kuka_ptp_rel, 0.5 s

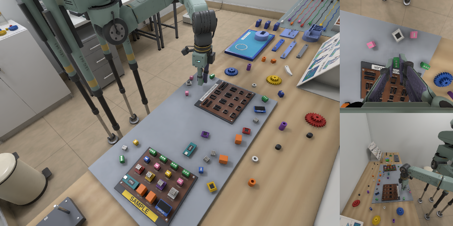R joints -78 100 87 123 80 86 125, 611 106 57, 0 -1 -100, -17 99 -1, 13. Torso joints 612. Base. Camera 931 -441 570, -47 47 -75, 78 61 -10

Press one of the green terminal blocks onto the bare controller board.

PTP_REL {A1 7.75, A2 3.04, A3 0.05, A4 -8.27, A5 -2.98, A6 0.55, A7 -17.54}
GRIP(6.3)
